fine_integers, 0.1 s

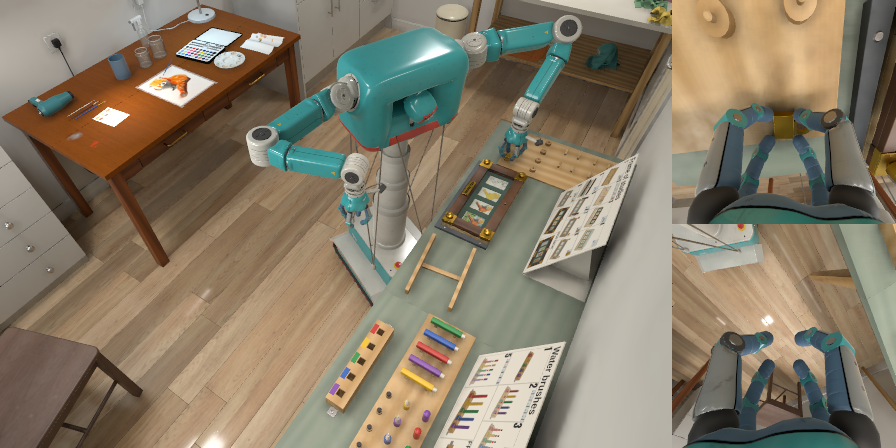R 368 -394 161, -1 -1 -100, 60 -80 0, 36, tips 0 -25 123, 25 0 123, 0 25 123, -25 0 123. L 275 359 24, 0 -1 -100, 89 -45 0, 34, tips 0 23 123, 25 0 123, 0 -24 123, -24 0 123. Base. Camera 1181 -839 1246, -58 27 -77, 47 88 -4
36775,-39368,16060,29776,9845,-130,3593,0,-2481,12320,2467,0,12274,0,2452,12292,-2477,0,12332,27549,35904,2437,26700,16502,-105,3387,0,2327,12348,2466,0,12316,0,-2400,12338,-2400,0,12337,0,0,0

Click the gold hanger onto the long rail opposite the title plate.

36767,-39367,16057,29776,9846,-130,3631,0,-2501,12327,2499,0,12284,0,2487,12282,-2472,0,12274,27521,35888,2450,26700,16503,-104,2430,0,1967,12265,1934,0,12229,0,-1770,12253,-1768,0,12252,-10,1,0
